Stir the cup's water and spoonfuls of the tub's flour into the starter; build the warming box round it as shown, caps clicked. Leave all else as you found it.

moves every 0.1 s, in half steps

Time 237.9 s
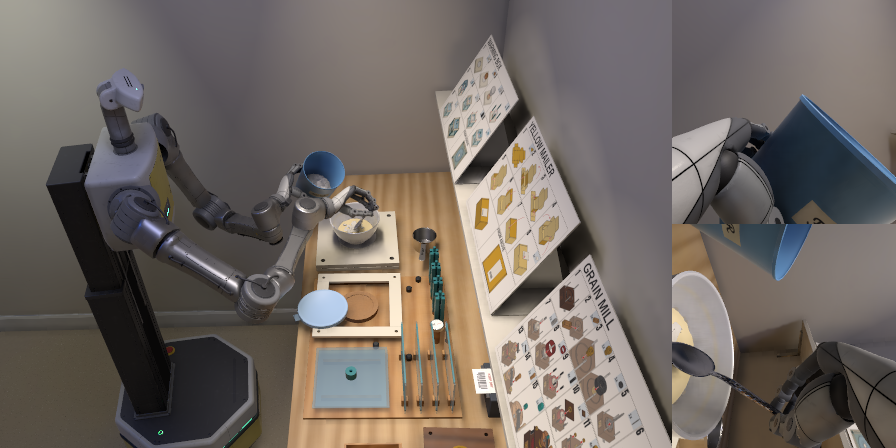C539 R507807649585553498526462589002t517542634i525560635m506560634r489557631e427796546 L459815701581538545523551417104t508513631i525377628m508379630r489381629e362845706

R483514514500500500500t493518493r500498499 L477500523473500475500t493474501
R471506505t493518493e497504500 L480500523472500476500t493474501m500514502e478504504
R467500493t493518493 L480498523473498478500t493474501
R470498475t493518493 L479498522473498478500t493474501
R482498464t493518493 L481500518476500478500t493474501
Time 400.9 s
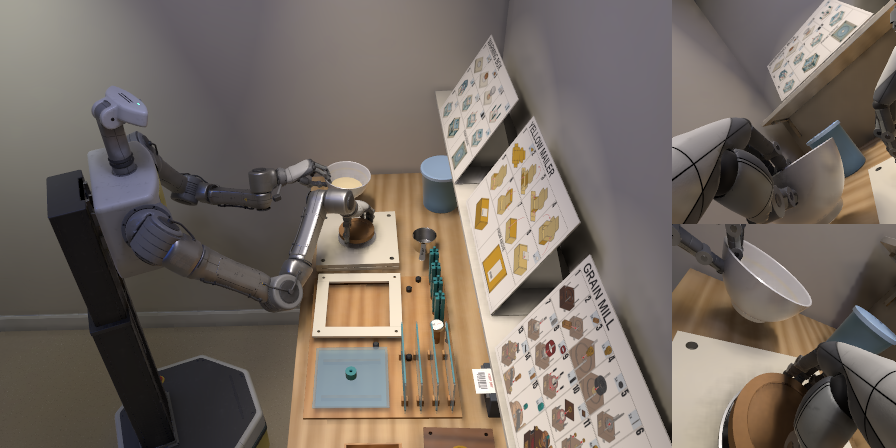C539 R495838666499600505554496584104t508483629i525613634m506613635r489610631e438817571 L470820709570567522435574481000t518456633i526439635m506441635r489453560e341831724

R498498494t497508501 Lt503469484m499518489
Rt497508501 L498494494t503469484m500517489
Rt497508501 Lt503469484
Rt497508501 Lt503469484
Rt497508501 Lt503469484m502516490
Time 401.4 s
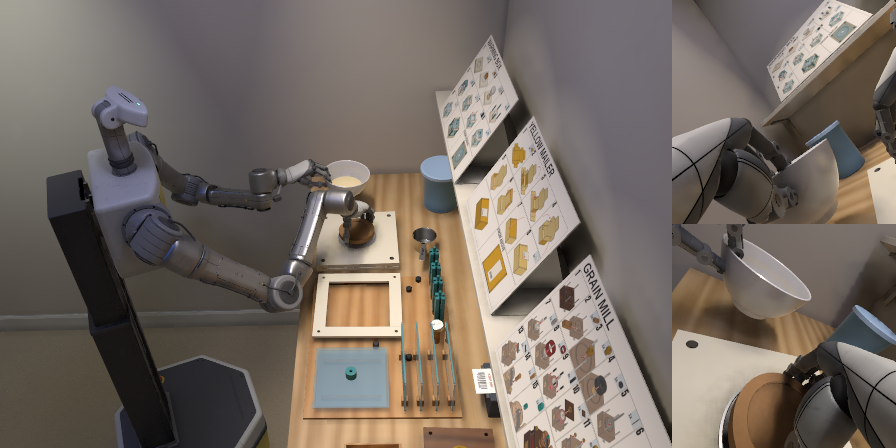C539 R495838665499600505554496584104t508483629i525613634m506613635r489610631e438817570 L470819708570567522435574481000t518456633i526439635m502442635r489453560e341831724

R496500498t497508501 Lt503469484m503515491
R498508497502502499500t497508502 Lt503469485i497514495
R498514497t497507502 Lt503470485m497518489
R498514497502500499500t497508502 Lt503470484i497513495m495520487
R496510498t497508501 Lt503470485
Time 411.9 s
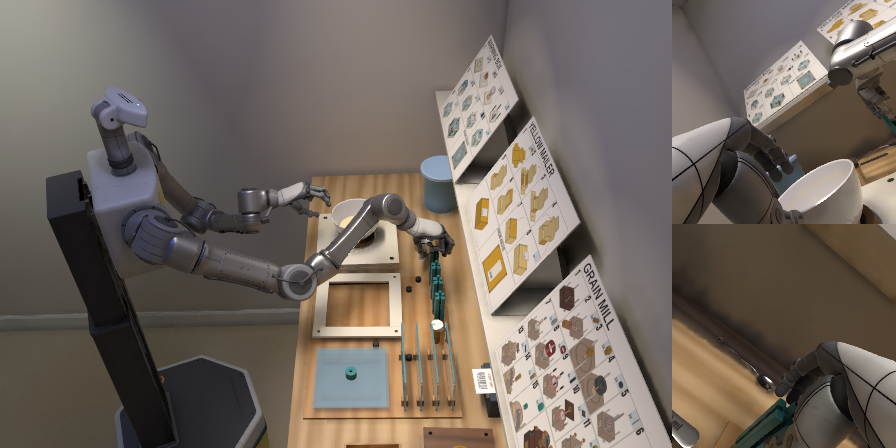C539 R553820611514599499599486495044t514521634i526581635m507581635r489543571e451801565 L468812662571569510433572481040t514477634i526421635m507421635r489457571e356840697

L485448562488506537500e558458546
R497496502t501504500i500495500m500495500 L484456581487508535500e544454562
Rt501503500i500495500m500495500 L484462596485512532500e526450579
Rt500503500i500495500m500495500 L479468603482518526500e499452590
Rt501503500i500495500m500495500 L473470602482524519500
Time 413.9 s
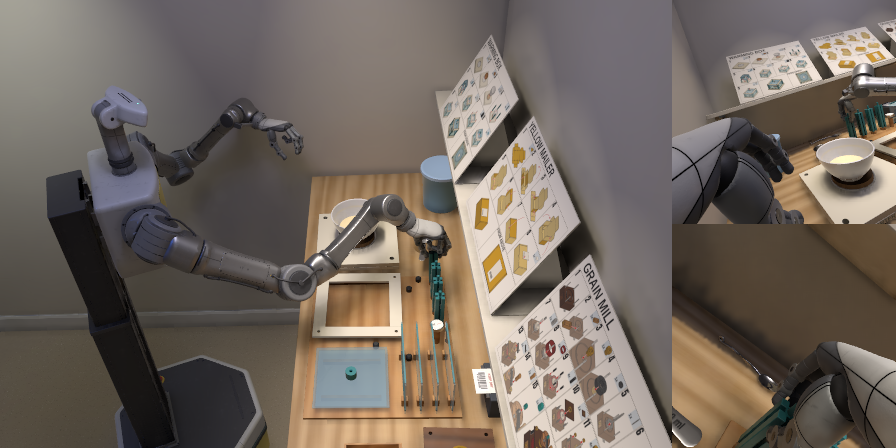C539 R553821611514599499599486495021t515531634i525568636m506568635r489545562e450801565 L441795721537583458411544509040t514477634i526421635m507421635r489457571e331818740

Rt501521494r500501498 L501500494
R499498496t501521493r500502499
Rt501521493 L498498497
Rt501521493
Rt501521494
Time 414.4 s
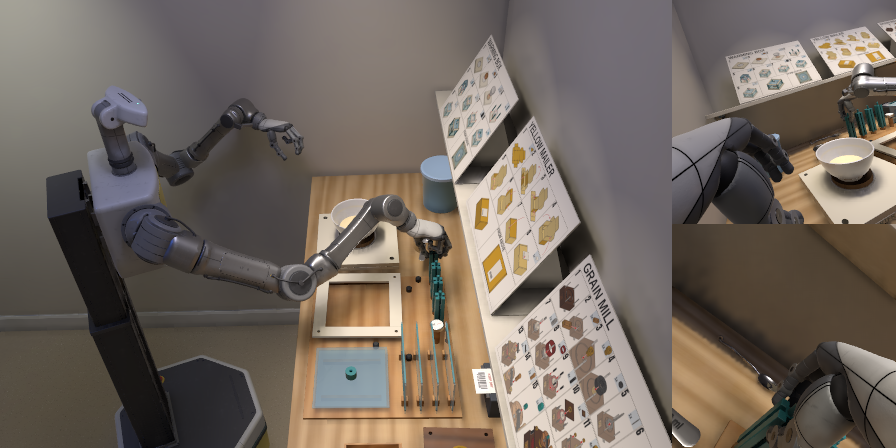C539 R553821611514599499599486495021t515531634i525568636m506568635r489547560e451801565 L441795721537583458411544509040t514477634i526421635m507421635r489457571e331819740

R498488497t501520494
R498474497t500520494
R497456500t500521493
R496442505t500521493
R488442524t500521493
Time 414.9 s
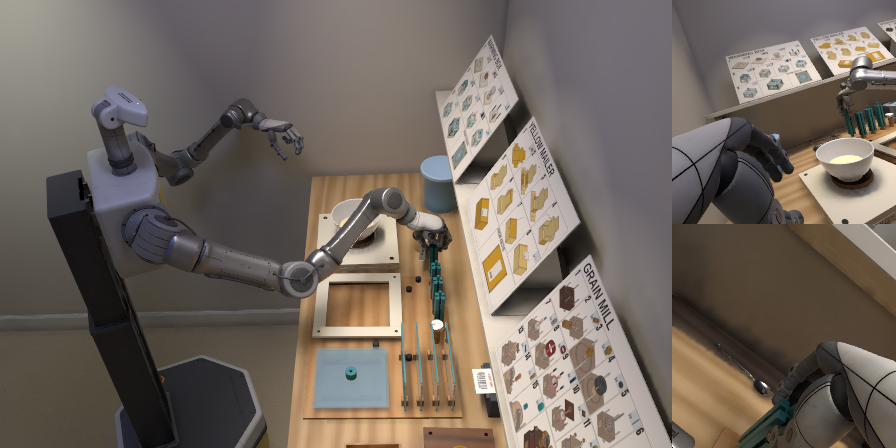C539 R553813611514599499599486496021t515531634i525568636m506568635r489547560e452798566 L441795721537583458411544509040t514477634i526421635m507421635r489457571e331819740

R477454556t500520494e507476535
R467472579t500520494e504480548 L499498498
R463484592500498500500t500520494
R462492595t500520494
R462496595t500521494
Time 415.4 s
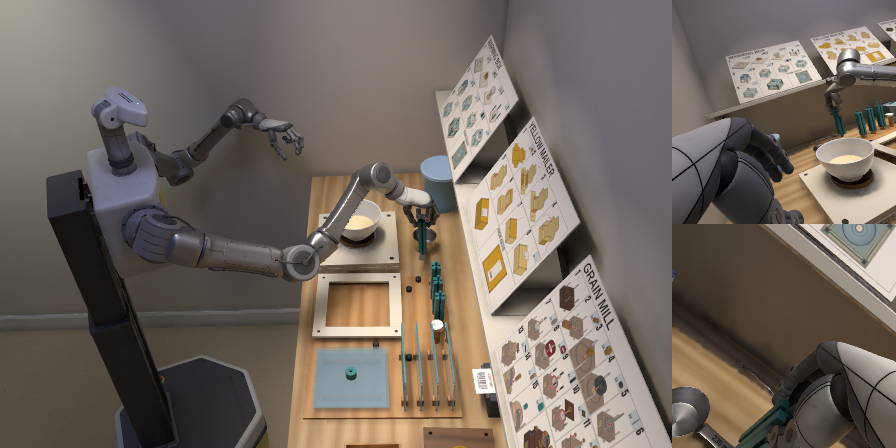C539 R545806633514599499599486496021t515531634i525567636m506568635r489547560e453794579 L441795721537583458411544509040t514477634i526421635m507421635r489457571e331819740

R463498592t500521494
R462498591t500521494
R463496592500498500500t499521493
R463498592t499521493
R463498592t499521493
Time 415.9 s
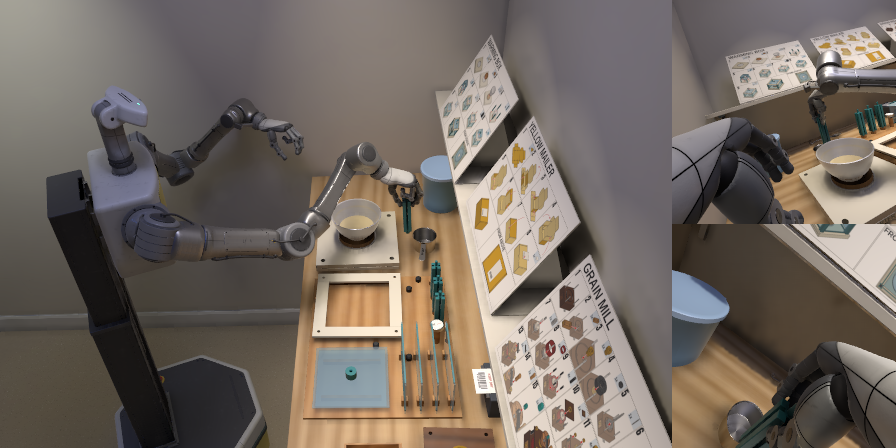C539 R536806659514599499599486497021t515531634i525567636m506568635r489547560e448790597 L441795721537583458411544509040t514477634i526421635m507421635r489457571e331819740

R461498593t499521493
R462498591502498499500t499520494
R463500589t499520494
R466508580t499520494e475452562
R470514566t499521494e481454548
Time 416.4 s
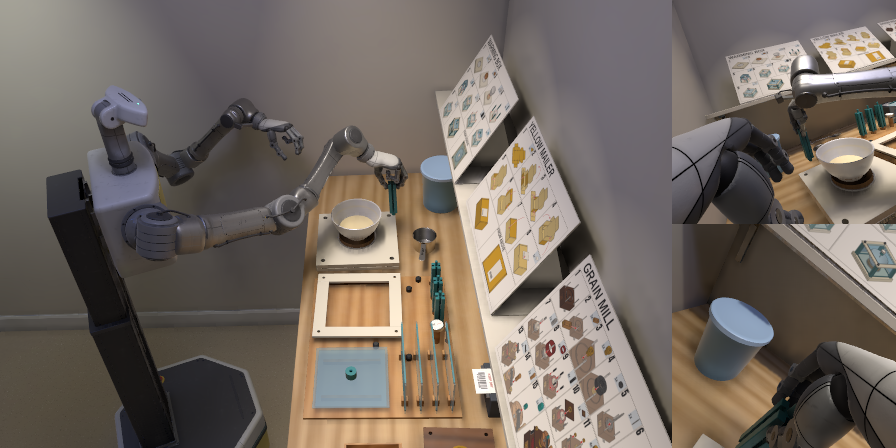C539 R526808685514599499599486498021t515531634i525567636m506568635r489547560e441780616 L441795721537583458411544509040t514477634i526421635m507421635r489457571e331819740

R482518542t499521494e484466535
R489520521t499521494e487482523
R494516505t499521493
Rt498521493
Rt498521493
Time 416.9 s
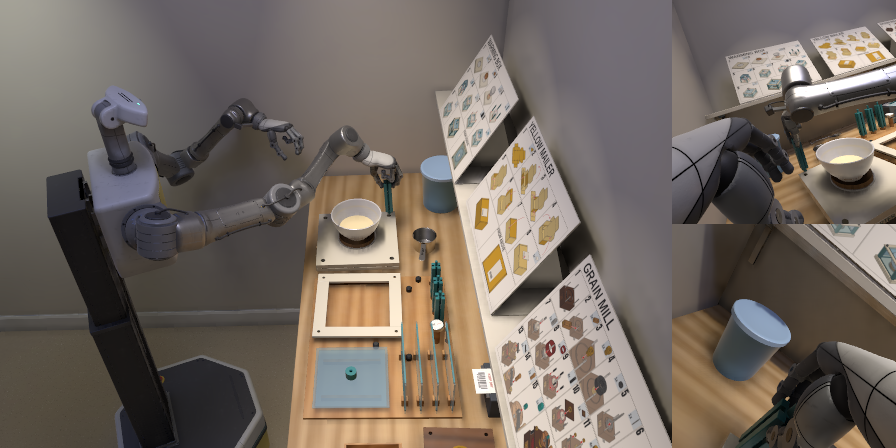C539 R524812692514599499599486498021t515531634i525567636m506568635r489547560e439776620 L441795721537583458411544509040t514477634i526421635m507421635r489457571e331819740

Rt498521493
Rt498520494m500491497
Rt498520494
Rt498520493
Rt498520493
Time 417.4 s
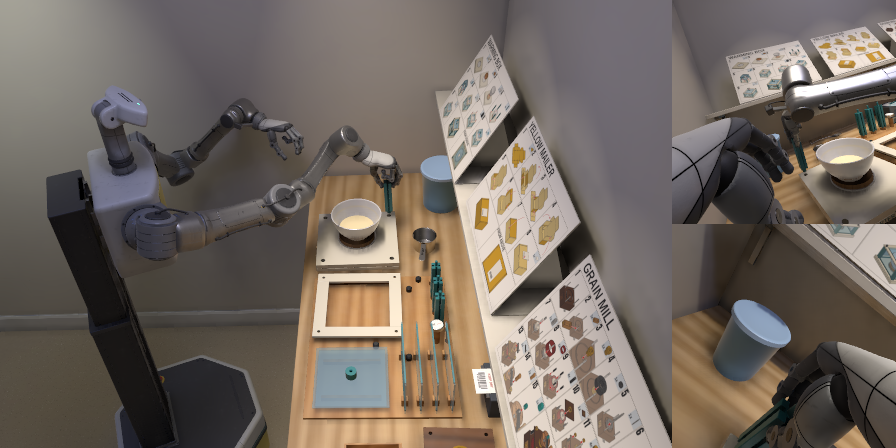C539 R524812692514599499599486498021t515531634i525567636m507568635r489547560e439776620 L441795721537583458411544509040t514477634i526421635m507421635r489457571e331819740

Rt498520493
R495498494t498521493
Rt498520494
Rt498520494
R499500496t497520494
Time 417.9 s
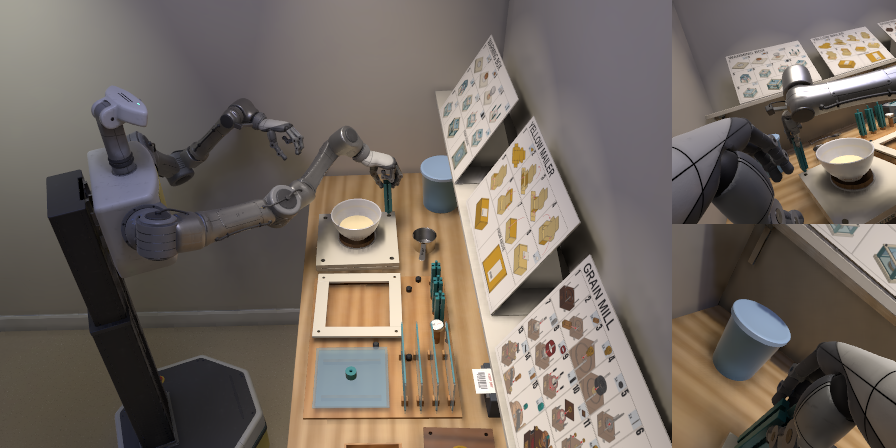C539 R524812692514599499599486498021t515531634i525567636m507568635r489547560e439777620 L441795721537583458411544509040t514477634i526421635m507421635r489457571e331819740

R500506497500498503500t497520494
R503512498501496504500t497521493
R502512496501498504500t497521493e497482510
R499510496t497521494e499484506
R498508494t497521494
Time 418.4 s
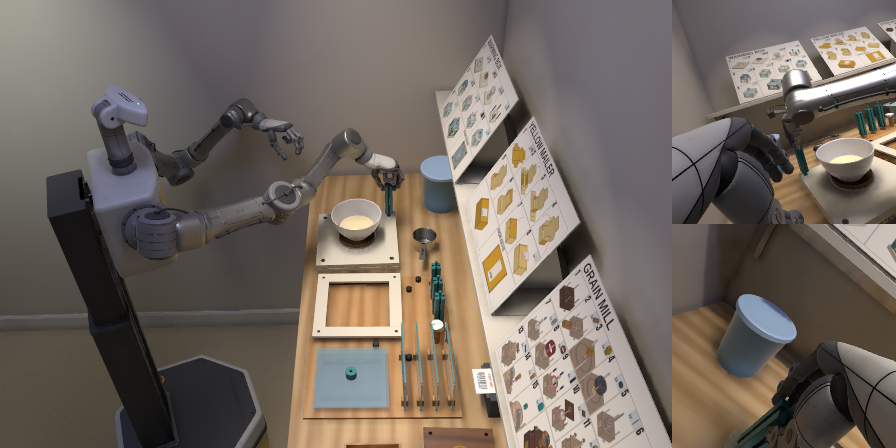C539 R525816692511599499599489499021t515530634i525567635m507568635r489547560e439775621 L441795721537583458411544509040t514477634i526421635m507421635r489457571e331819740

R496510495t497521493
Rt497521493
Rt497521493
Rt497520493
Rt497520493
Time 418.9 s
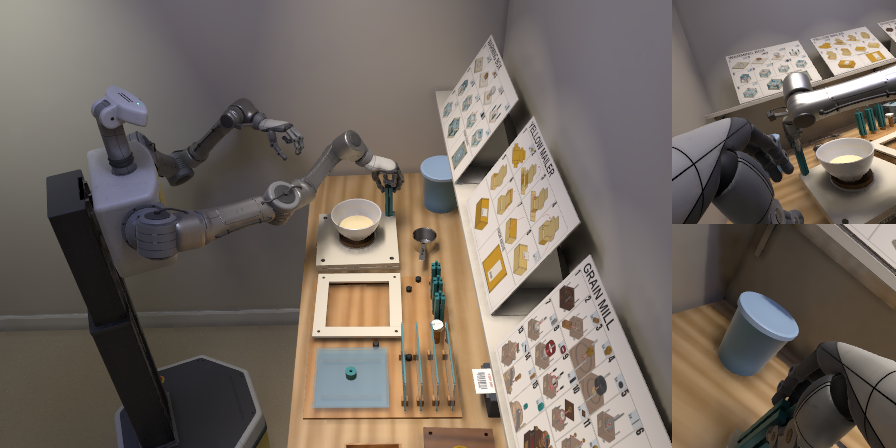C539 R525817692511599499599489499021t515530634i525567636m507568635r489547560e439775621 L441795721537583458411544509040t514477634i526421635m507421635r489457571e331819740

Rt497520494
Rt497520494
R495498494t497520494
Rt497521494i499490497
R495496494t497521494
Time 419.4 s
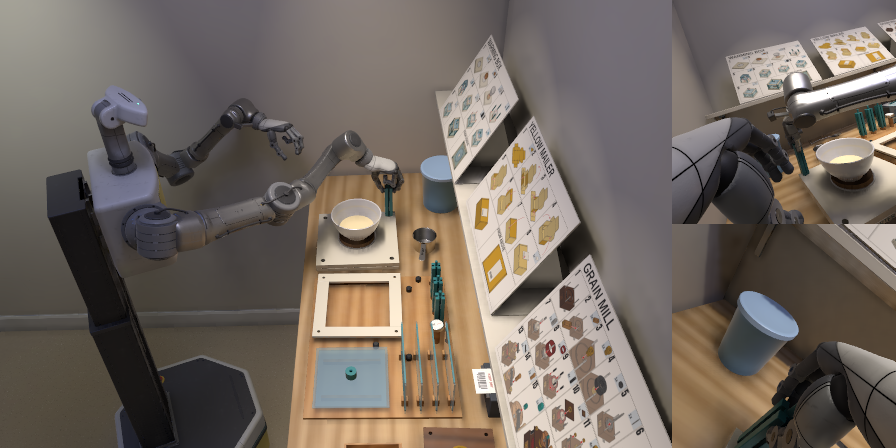C539 R525818692511599499599489499021t515530634i525567635m507567635r489547560e439775621 L441795721537583458411544509040t514477634i526421635m507421635r489457571e331819740

Rt496521494
Rt496521493
Rt496521493
R496502495t496521493
R496510495t496521494e498494504
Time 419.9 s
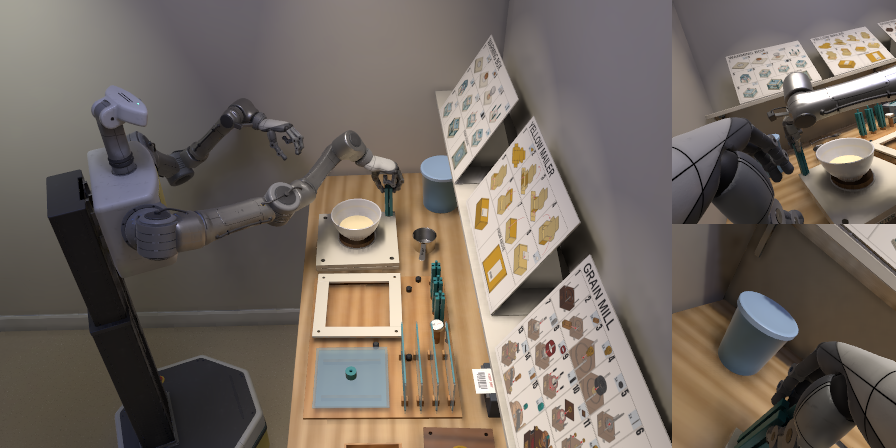C539 R525818692511599500599489499021t515530634i526567636m507568635r489547560e439775621 L441795721537583458411544509040t514477634i526421635m507421635r489457571e331819740

R496510495t496520494
Rt496520494
R495500494t498510497i499495498m500495498
Rt500501500i500500501m500499500
Rt500499500i500501500m500501500
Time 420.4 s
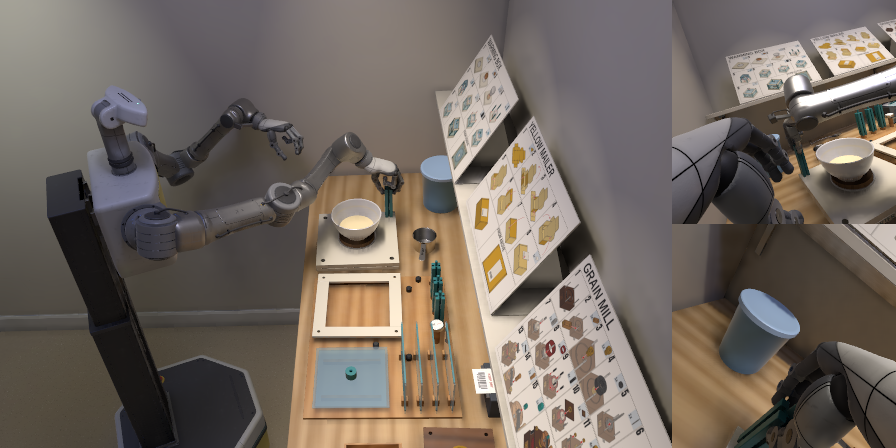C539 R524819692511599500599489499022t515530634i526568636m507568635r489547560e440775620 L441795721537583458411544509040t514477634i526421635m507421635r489457571e331819740

hold
Rt500499500i500501500m500501500
Ri500501500m500501500
Rt499496500i500505500m500505500
Rt499492500i500510500m500510500r500498505
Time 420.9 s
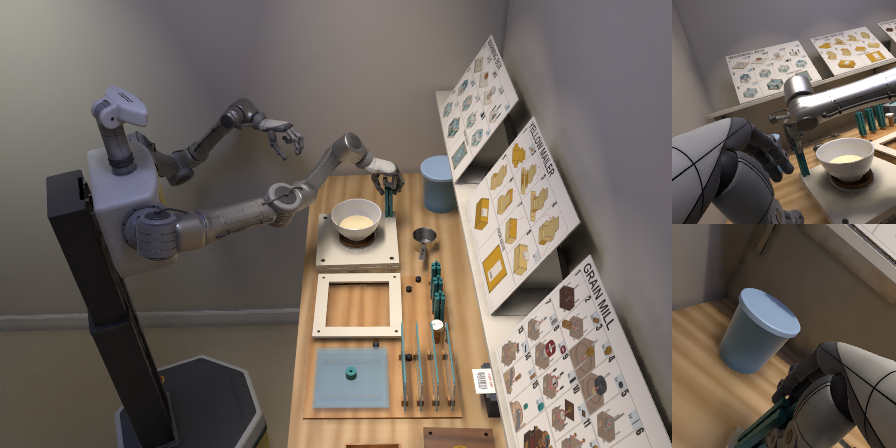C539 R525820692511599499599489499027t515527634i526570636m507571636r489547560e440776620 L441795721537583458411544509040t514477634i526421635m507421635r489457571e331819740

Rt499492500i500511500m500510500r500497507
R496498495t499495500r500497507
Rt500499500r500499506
hold
Rr500500503
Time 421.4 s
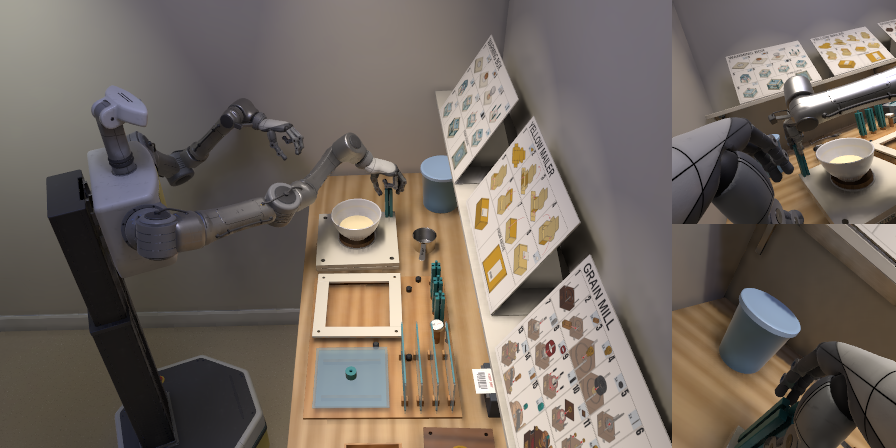C539 R525820692511599499599489499044t514520634i526581636m507580636r489543569e440775620 L441795721537583458411544509040t514477634i526421635m507421635r489457571e331819740

hold
hold
R496478495
R496458495e512474496
R497438492
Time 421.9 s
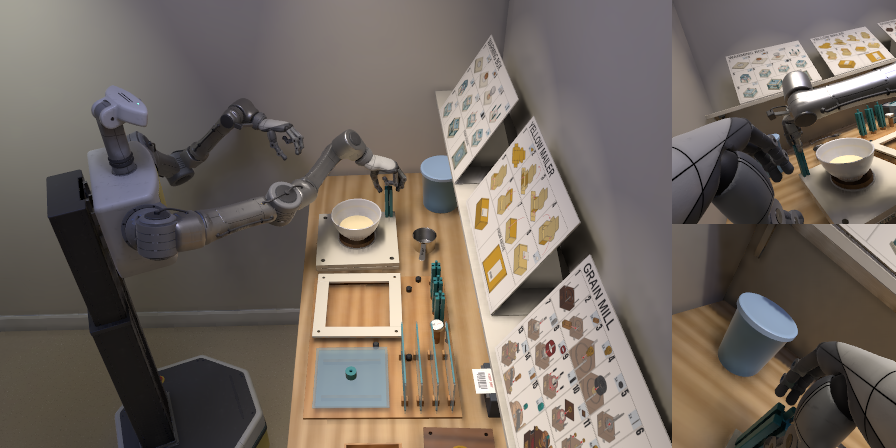C539 R524816692512599500599488499044t514521634i526581636m507581636r489543571e441774619 L441796721537583458411544509040t514477634i526421635m507421635r489457571e331819740

R499426483
R507434457
R517452424
R527474401
R529490394
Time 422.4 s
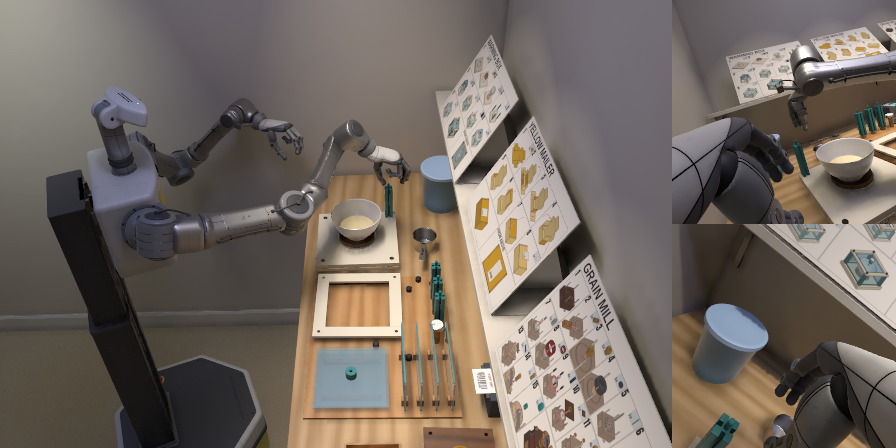C539 R527801681512599500599488499044t514521634i526581636m507581636r489543571e452774603 L441795721537583458411544509040t514477634i526421635m507421635r489457571e331819740

R529500394500502500500
R529502394
R528504392
R529504391
R531502393
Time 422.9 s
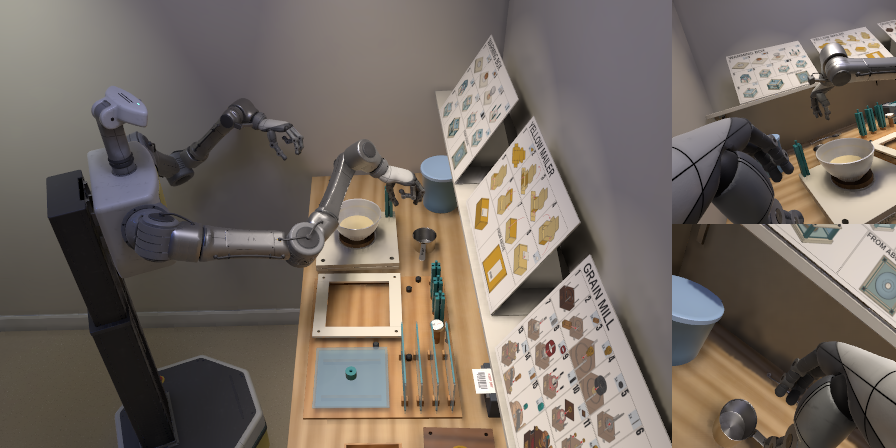C539 R536802650513599500599487498044t514521634i526581636m507581636r489543571e458782579 L441795721537583458411544509040t514477634i526421635m507421635r489457571e331819740

R529502394500502500500
R527502395e505508425
R530502395e504500424
R530502395
R529504394
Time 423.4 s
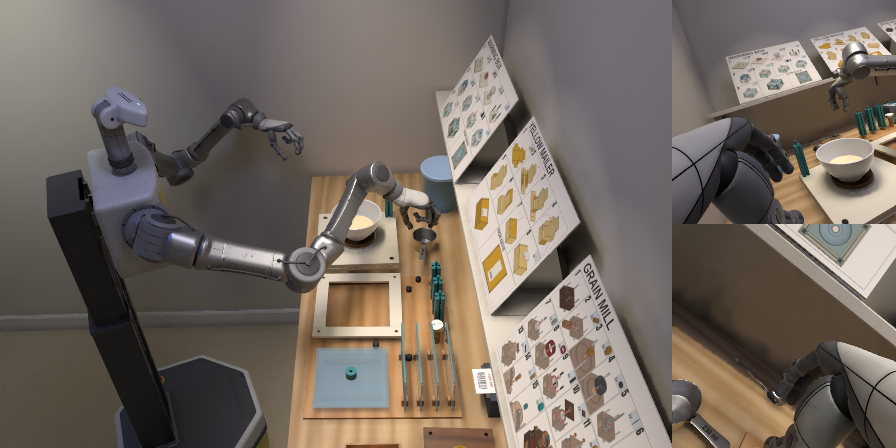C539 R544803624513599500599487498044t514521634i526581636m507581636r489543571e459785557 L441795721537583458411544509040t514477634i526421635m507421635r489457571e331819740

R529508397499500498500
R527512401
R521522416500502500500
R515528435502502499500
R511528459
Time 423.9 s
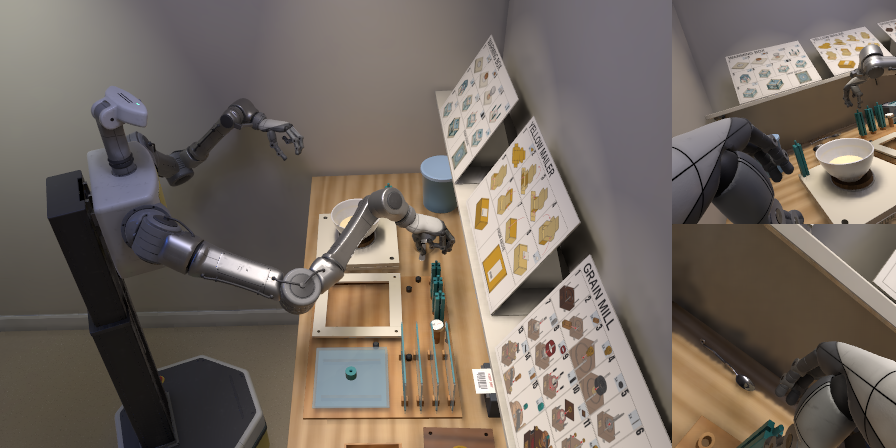C539 R551808598513599500599487497044t514521634i526581636m507581636r489543571e456787541 L441795720537583458411544509040t514477634i526421635m507421635r489457571e331819740

R506524478
R499512493
R498504497
hold
hold
